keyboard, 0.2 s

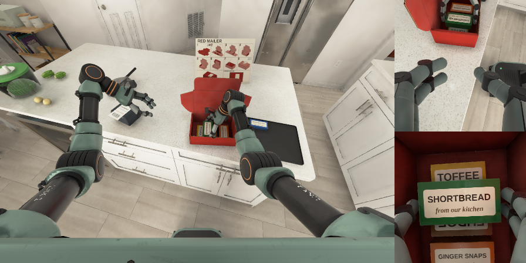R 63 622 504, -40 92 2, 6 0 100, 111, tips 0 -65 145, 12 63 147, -12 63 147. L -212 457 482, 71 71 4, 4 2 -100, 37, tips 0 28 145, 12 -26 147, -12 -26 146. Base. Head 0 52. Camera 668, 0 79 61, 100 0 0

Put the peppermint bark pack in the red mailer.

R> r15
